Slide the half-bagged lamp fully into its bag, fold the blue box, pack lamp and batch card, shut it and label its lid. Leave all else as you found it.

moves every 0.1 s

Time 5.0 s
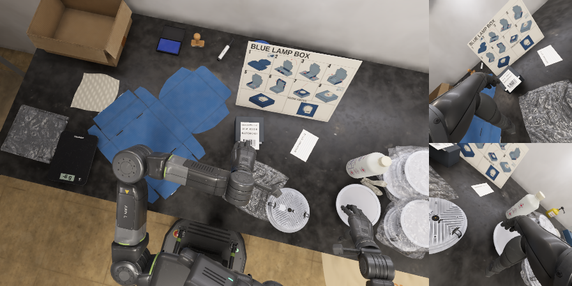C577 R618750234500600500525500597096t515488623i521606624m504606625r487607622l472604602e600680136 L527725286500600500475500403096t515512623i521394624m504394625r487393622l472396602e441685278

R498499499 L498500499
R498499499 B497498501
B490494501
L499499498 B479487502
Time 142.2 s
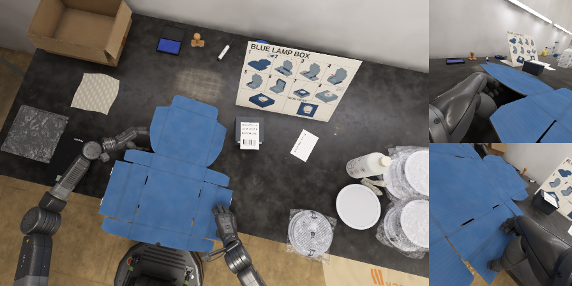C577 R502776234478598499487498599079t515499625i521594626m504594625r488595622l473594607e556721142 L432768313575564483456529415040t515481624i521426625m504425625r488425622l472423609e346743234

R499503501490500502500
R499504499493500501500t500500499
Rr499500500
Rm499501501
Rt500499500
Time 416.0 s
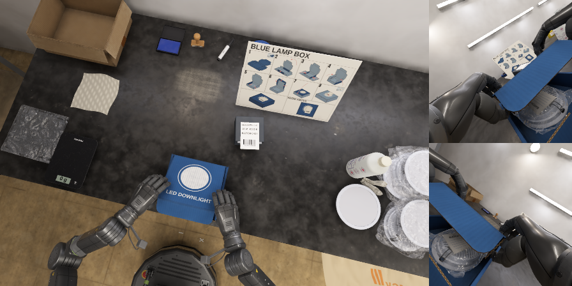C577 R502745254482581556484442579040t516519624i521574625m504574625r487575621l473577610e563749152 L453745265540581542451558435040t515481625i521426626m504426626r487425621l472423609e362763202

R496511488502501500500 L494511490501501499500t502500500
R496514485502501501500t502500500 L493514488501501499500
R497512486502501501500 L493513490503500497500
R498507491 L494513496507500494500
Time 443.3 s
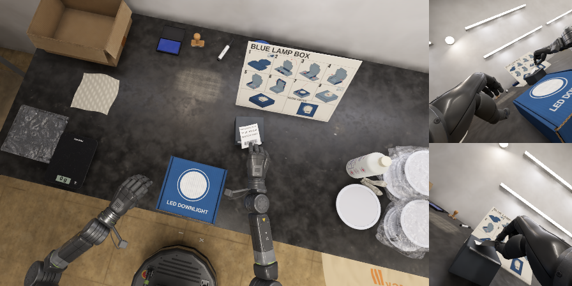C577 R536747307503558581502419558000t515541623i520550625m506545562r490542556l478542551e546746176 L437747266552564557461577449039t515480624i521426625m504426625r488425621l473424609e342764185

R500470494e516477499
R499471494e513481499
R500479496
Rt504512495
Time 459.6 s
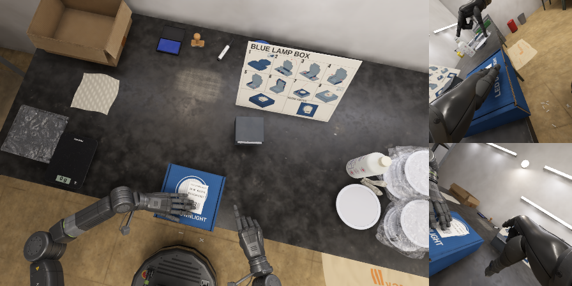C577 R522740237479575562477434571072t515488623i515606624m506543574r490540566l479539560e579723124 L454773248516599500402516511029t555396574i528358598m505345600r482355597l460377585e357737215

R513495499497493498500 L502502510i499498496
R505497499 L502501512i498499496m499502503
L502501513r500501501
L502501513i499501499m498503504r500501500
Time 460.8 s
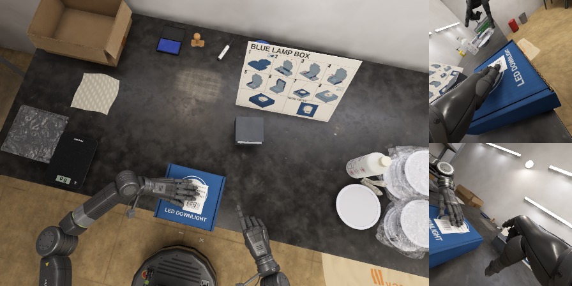C577 R525739237477576560473436572072t515488623i515606624m506543574r490540566l479539560e580718123 L458772262516599500402516512029t555396574i527357597m505346601r482355597l460377585e367736219

L502502514
L502502513m496507508r500501500
L501502509i500500499
Li500501500r501500500
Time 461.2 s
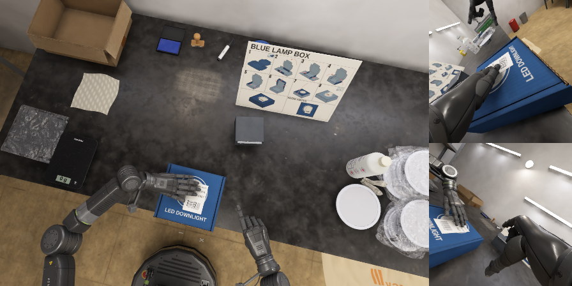C577 R525739237477576560473436572072t515488623i515606624m506543574r490540566l479539560e580718123 L459772266516599500402516512030t555396574i527356597m505346601r482355597l460377585e371735221

Li499500500m495508508r500500501
Lm495508508r500500501
hold
Li500501500m495508509
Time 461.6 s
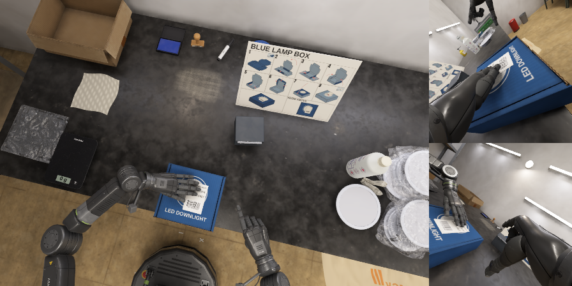C577 R525739237477576560473436572072t515488623i515606624m506543574r490540566l479539560e580718123 L459772266517599501402516512030t555396574i526356597m505346601r482355598l460377585e371735221

Lm494508509r500500499
R498499500
R497499500 Lm494508508
Lm494507507
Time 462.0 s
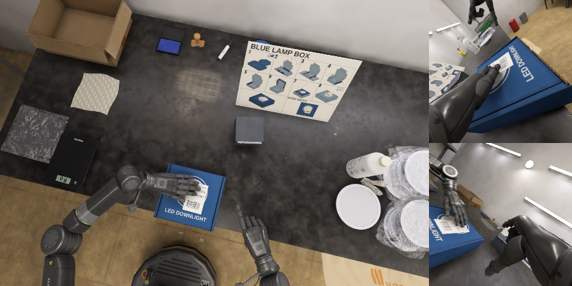C577 R524739237477576560473436572072t515488623i515606624m506543574r490540566l479539560e580718123 L459772266517599501402516512029t555396574i526357596m505346602r482355597l460377585e371735221

hold
Lm494508508r500500501
hold
L498499501
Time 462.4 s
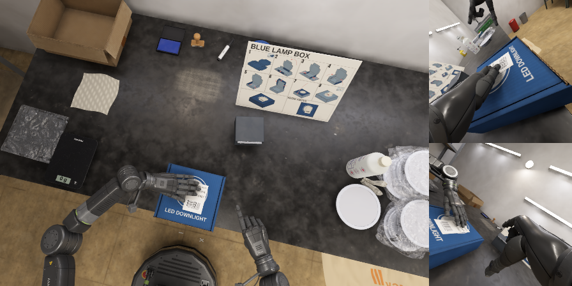C577 R524739237477576560473436572072t515488623i515606624m506543574r490540566l479539560e580718123 L459772266517599501402516512029t555396574i526357596m504346601r482355597l460377585e371735221

L498489501m495509509
L497481494499498503500r500500499
L496478476499496503500m498506506r500500499
L494481457498494503500m502498497
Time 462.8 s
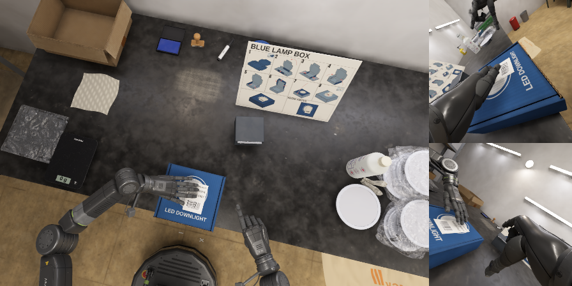C577 R524739238477577560473436572072t515488623i515606624m506543574r490540566l479539560e580718123 L458766261514599500401513508025t555396574i526357596m499354610r482355597l460377585e368733221

L492485448498493502500m504493493e466493491
L493489447497493501500m505493493e469493491
L494493447497492501500r500500501
L495495447496492501500
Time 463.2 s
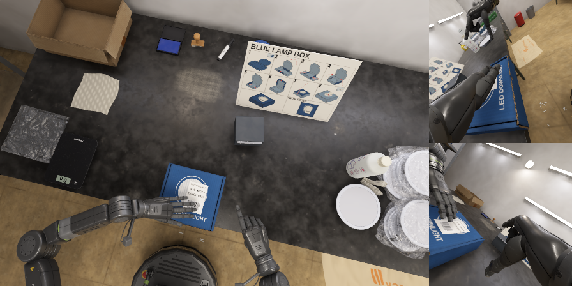C577 R524739237477576560473436572072t515488623i515606624m506543574r490540566l479539560e580719123 L456763243512599499401512499028t555396574i526357596m504347603r482355597l460377585e356730217

L495497446496491502500m500499499
L495498446495492501500
L494501446496492501500r500500499
L494507450496493501500
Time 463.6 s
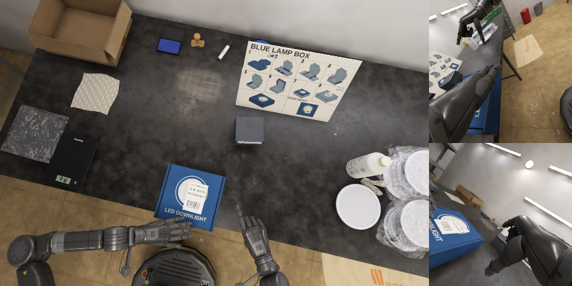C577 R524739237477576560473436572072t515488623i515606624m506543574r490540566l479539560e580719123 L454762219511599495401510486029t555396574i526357596m504346602r483355598l460377585e349730213

R499499500 L493519454497495501500r500500499
L493531465
L495543481e493519488
L499541497
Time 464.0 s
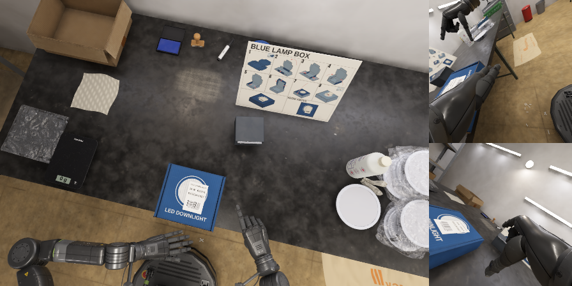C577 R524739238477576560473436572072t515488623i515606624m506543574r490540566l479539560e580719123 L453776208510599493402509483029t555396574i526357596m504346602r482355597l460377585e346736209

L501526508
L503508512
L503499514
L503499513
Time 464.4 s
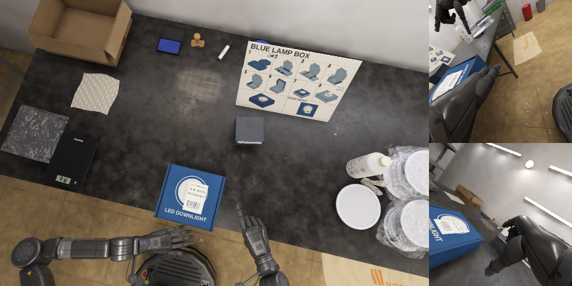C577 R524739238477576560473436572072t515488623i515606624m506543574r490540566l479539560e580718123 L454780213510599493402509483029t555396574i526357596m504346602r482355597l460377586e347738209

L503499513
L503499513l500502502
L502499514
L502499514l499502501
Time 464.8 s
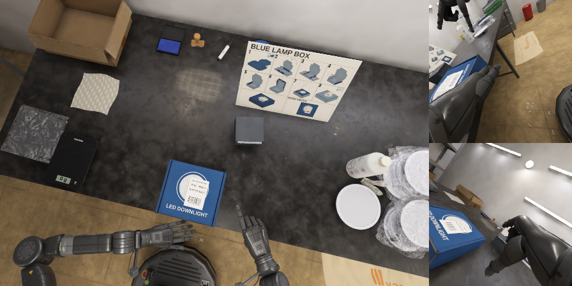C577 R524739238477576560473436572072t515488623i515606624m506543574r490540566l479539560e580718123 L455780218510599493402509483029t555396574i526357596m504346602r482355597l462379587e348738210

L503499514l498499498
L503499511
L501499506l498498497
hold
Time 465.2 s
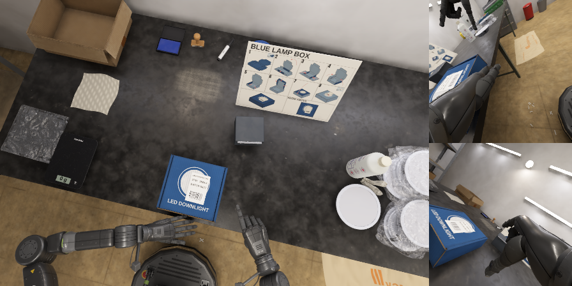C577 R524739238477577560473436572072t515488623i515606624m506543574r490540566l479539560e580718123 L456780222510599493402509483029t555396574i526357596m504346602r482355597l461378586e350738211

Ll498499498
Ll498500499
Ll498499499
Ll499499499
L498499500l499498498
L498499500l499499499
L498499500
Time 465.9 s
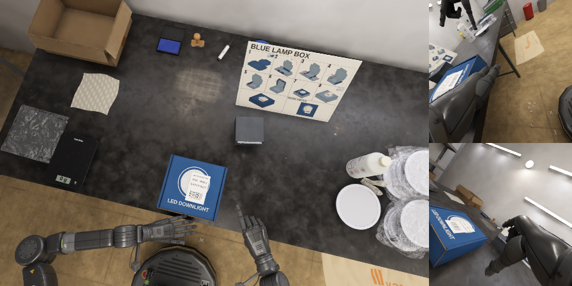C577 R524739238477576560473436572072t515488623i515606624m506543574r490540566l479539560e580718123 L456780222510599493402509483029t555396574i526357596m504346602r482355597l460377584e350738211

hold
hold
L497498493
L495494487
L493478487l500499500
